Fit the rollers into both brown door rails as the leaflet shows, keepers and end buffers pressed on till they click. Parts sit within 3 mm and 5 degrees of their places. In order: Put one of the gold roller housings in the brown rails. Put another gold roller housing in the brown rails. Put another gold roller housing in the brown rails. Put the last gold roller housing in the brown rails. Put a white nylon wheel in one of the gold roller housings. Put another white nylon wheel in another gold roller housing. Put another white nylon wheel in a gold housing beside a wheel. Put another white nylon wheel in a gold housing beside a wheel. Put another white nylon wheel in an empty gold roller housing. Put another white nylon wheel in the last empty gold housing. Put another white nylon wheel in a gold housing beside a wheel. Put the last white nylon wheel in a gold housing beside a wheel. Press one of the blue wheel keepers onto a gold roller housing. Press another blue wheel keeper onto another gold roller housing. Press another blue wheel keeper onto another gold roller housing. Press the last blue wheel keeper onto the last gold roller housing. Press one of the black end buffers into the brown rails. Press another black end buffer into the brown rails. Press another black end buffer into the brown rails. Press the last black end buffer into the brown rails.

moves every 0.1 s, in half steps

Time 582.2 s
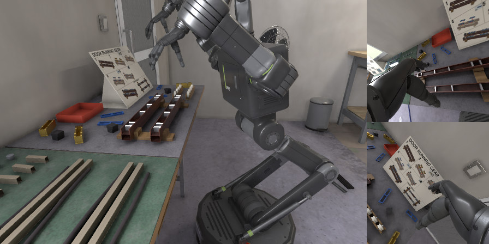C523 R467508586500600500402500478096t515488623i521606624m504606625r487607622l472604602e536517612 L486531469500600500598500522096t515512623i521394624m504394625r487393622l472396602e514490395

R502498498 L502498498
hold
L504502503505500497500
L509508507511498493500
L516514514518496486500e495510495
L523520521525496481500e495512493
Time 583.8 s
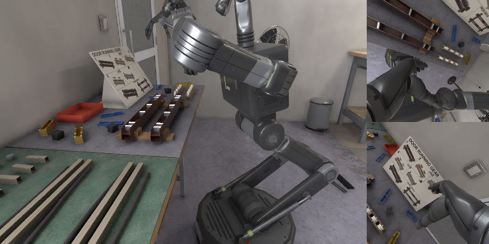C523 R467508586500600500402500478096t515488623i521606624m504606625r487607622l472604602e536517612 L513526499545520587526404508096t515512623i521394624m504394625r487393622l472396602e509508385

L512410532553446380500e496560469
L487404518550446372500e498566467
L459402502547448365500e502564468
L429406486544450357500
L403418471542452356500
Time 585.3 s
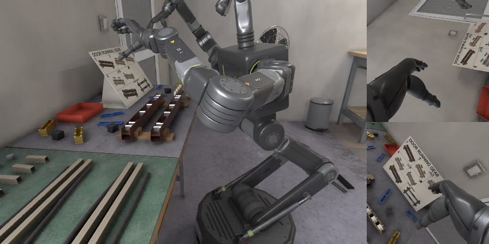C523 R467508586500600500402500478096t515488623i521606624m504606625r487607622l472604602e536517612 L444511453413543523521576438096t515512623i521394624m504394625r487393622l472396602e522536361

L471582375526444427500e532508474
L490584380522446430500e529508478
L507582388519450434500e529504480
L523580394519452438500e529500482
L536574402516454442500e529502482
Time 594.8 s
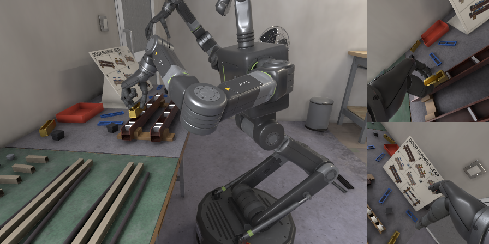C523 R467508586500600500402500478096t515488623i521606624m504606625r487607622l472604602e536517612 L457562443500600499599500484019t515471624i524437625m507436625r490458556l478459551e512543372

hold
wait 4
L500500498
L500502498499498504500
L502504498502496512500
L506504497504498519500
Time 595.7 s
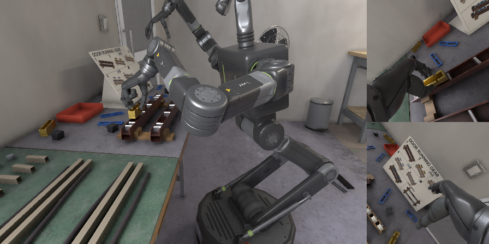C523 R466508586500600500402500478096t515488623i521606624m504606625r487607622l472604602e536517612 L457563443495600500599505485019t515471624i524437625m507436625r490458556l478459551e512543371

L508508497503500521500
L506508497504500517500t503479493r500499500l500499500
L506506497503500510500
L506502497
L508500497
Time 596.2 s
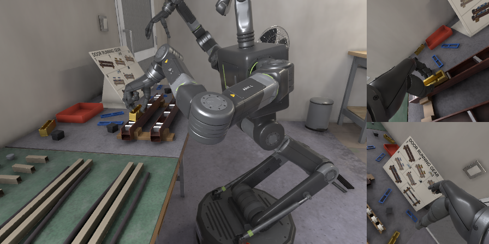C523 R467507586500600500402500478096t515488623i521606624m504606625r487607622l472604602e536517612 L458565443485599502598515485019t515471624i524437625m507436625r490457556l478458551e516547368

L508498497
L506500497
L504502499500500498500
L500506500499500492500
L496508501498500488500
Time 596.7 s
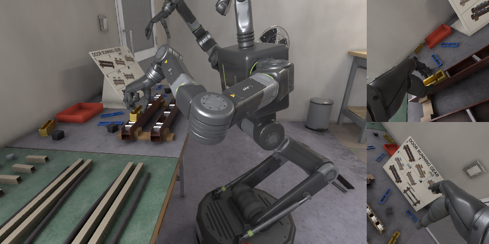C523 R467507586500600500402500478096t515488623i521606624m504606625r487607622l472604602e536517612 L458566443488599501598512485019t515470624i524437625m507436625r490457556l478458551e516547368

L494512501496500485500
L496512499498500486500
L496510499498500488500
L498508500499500490500e493492507
L500504500
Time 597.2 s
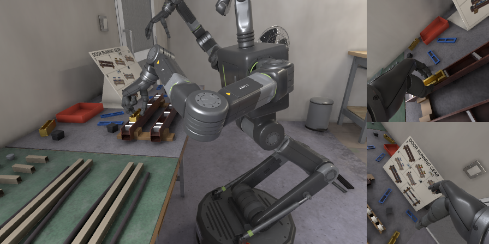C523 R467507586500600500402500478096t515488623i521606624m504606625r487607622l472604602e536517612 L457569443499600500599501485019t516471624i524437625m507437625r490457556l478458551e513546371

hold
L502502498
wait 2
Lt502489497i499505498m499505498
Lt500499500i500500501m500500501
Lt500501500i500499500m500499500
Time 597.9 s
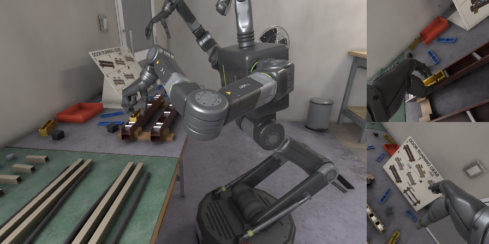C523 R467508586500600500402500478096t515488623i521606624m504606625r487607622l472604602e536517612 L457569443499600500599501485021t515472625i524436626m506437625r490457556l478458551e513546371

Lt500501500i500498500m500498500
Lt500501499i500498499m500497500
Lt500501500i500497500m500496501
Lt500504500i500495500m500492501r500501502l501502502
Li500495500m500491501r500502506l500501503
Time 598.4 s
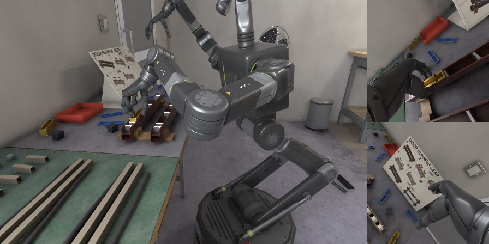C523 R467507586500600500402500478096t515488623i521606624m504606625r487607622l472604602e536517612 L457569443499600500599501485027t515475624i524433625m506434624r490457556l478459551e513546371

Lt500502500r500501505l501502506
Lm500499500r500501503
L502488498r500500502l500500503
L502472498m500502500r500500502l500500502
L502458498t500502500i499499500m500499500r500500502l500500502
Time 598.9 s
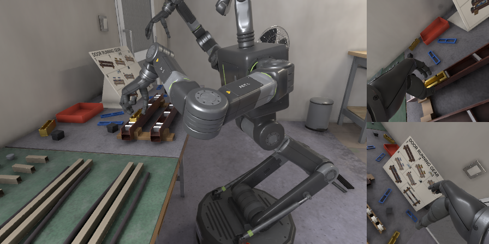C523 R467507586500600500402500478096t515488623i521606624m504606625r487607622l472604602e536517612 L457566443499600500599501485033t515477624i524429625m506429625r490459563l478460558e513545371

L502454498m500499500r500500502
L502464498i500499500r500500502
L502482498
Lr500501501
Lr500501501
hold
L502496500
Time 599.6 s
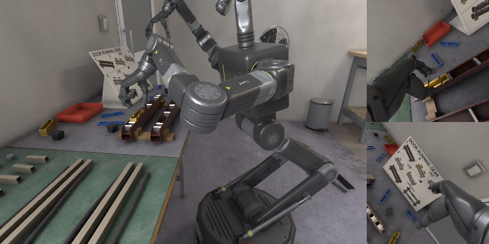C523 R467507586500600500402500478096t515488623i521606624m504606625r487607622l472604602e536517612 L457561443499600500599501485036t515479624i524428625m506428625r490460566l479460559e512542372

R506486499e506488501 L504484501e497498508
R508468499500500502500e516466500 L504468501500500502500e500494514
R508450499e526442500 L506450499e503486521
R508440499e529426498 L506440497e505478523
R504444499e524430499 L504444499e507472521
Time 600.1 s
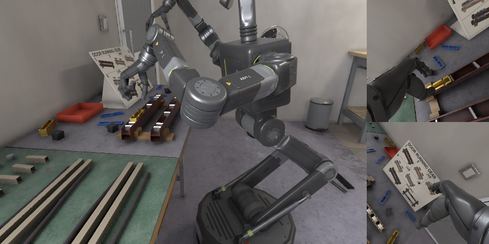C523 R468499586499600500402499478096t515488623i521606624m504606625r487607622l472604602e541507611 L457552443498600500599502485036t515479624i524428625m506428625r490460566l479460559e512539375

R502450498e518438500 L500452498e510468517
R498456498e516442500 L500458498e510468515
R498456498e516444500 L500460498e510470515
R499456496e514442500 L500458498e508472517
R499456496e512444500 L500458498e507474519
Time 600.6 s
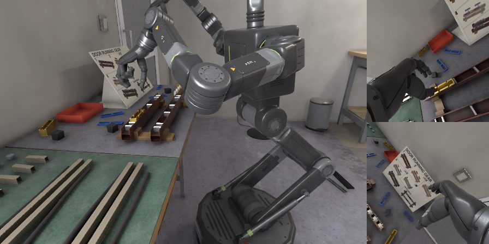C523 R467488586500600500402500478096t515488623i521606624m504606625r487607622l472604602e545492611 L457541443499600500599501485036t515479624i524428625m506428625r490460566l479460559e515532379

R498464498e512450502 L498466498500500500500e508480517
R498480498e505470505 Le508494517
R498494498500500500500
hold
hold
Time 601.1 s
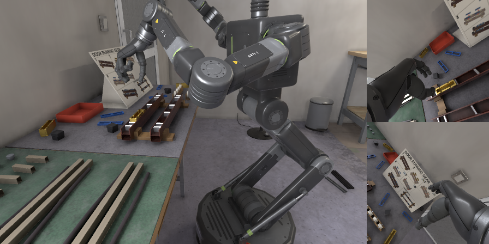C523 R467484586500600500402500478096t515488623i521606624m504606625r487607622l472604602e546485612 L457537443499600499599501485036t515479624i524428625m506428625r490460566l479460559e516530381

hold
hold
B501499498
B504495488
B509489473
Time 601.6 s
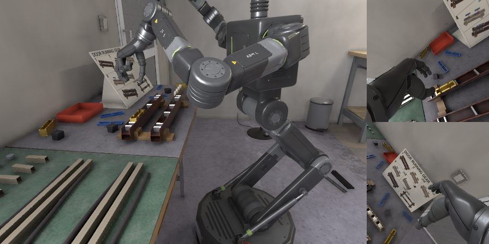C523 R468484587500600500402500479096t515488623i521606624m504606625r487607622l472604602e547485613 L456537445498600500599501484036t515479624i524428625m506428625r490460566l479460559e514530383

R498500502 B514482456
B518476443
L495500503498500498500 B520472435
B522470431
L502498498 B521470431
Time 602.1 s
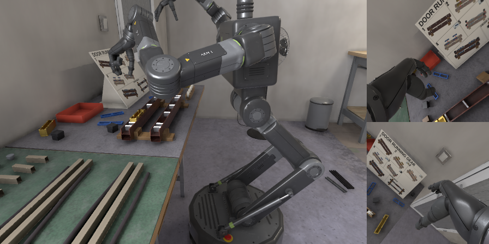C523 R480484619500600500400500500096t515488623i521606624m504606625r487607622l472604602e563485627 L439537482499600499593501464036t515479624i524428625m506428625r490460566l479460559e484530409

B519474439
B515479451
B511485464
B505493482
hold
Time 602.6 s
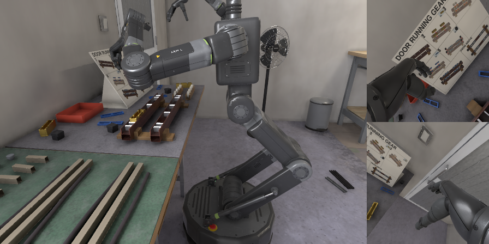C523 R494484641500600500401500516096t515488623i521606624m504606625r487607622l472604602e578485635 L432537513499600499586500449036t515479624i524428625m506428625r490460566l479460559e464530432

hold
hold
hold
hold
hold
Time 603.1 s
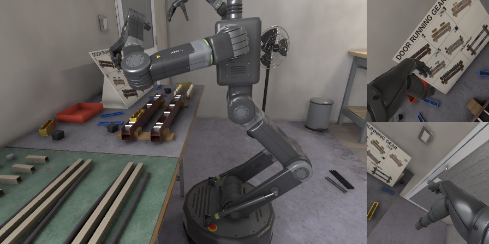C523 R494484640500600500401500516096t515488623i521606624m504606625r487607622l472604602e578485635 L432537511499600499586501449036t515479624i524428625m506428625r490460566l479460559e464530432

hold
hold
L493504481500496500500
R500498498 L483510465500492500500
L468518441500486500500
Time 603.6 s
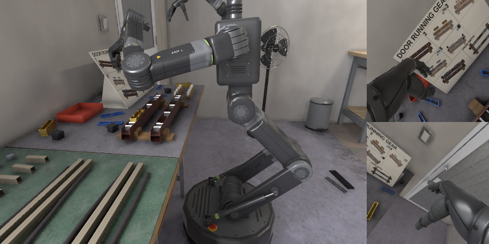C523 R494484641500600500401500516096t515488623i521606624m504606625r487607622l472604602e578485635 L431538509499600499587500452036t515479624i524428625m506428625r490460566l479460559e465530430

L458524422500480500500
L452530407500476500500
L449532400502474500500
L445532402502476500500
L440532405500476500500
